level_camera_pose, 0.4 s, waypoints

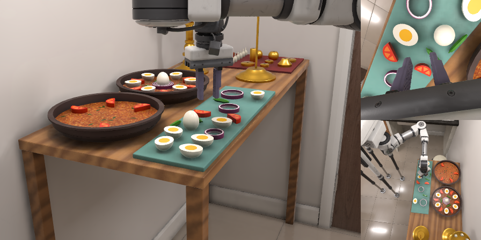R 65 317 1048, -1 100 0, -95 -1 -31, 31. Base. Camera 411, -1 35 94, 100 2 0
R516579512499600500405499469031 B500500500

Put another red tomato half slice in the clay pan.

R533582517500600500408500462031
